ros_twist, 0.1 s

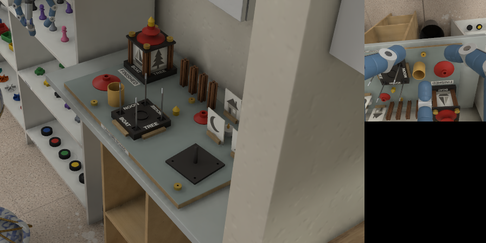R 363 20 337, 0 0 -100, 0 100 0, 50, tips 0 -33 146, 29 16 146, -28 16 146. Base. Camera 723 -1445 1173, 3 79 -62, 100 0 5

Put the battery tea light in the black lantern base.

twist: {linear: {x: 0.000, y: 0.000, z: 0.000}, angular: {x: 0.00, y: 0.00, z: 0.00}}
gripper: {position: 0.050}
thumb: {thumb_x: 0.000, thumb_y: 0.000, thumb_z: 0.000}
index: {index_x: 0.000, index_y: 0.000, index_z: 0.000}
middle: {middle_x: 0.000, middle_y: 0.000, middle_z: 0.000}
cmd_vel: {linear: {x: 0.132, y: -0.189}, angular: {z: 0.29}}
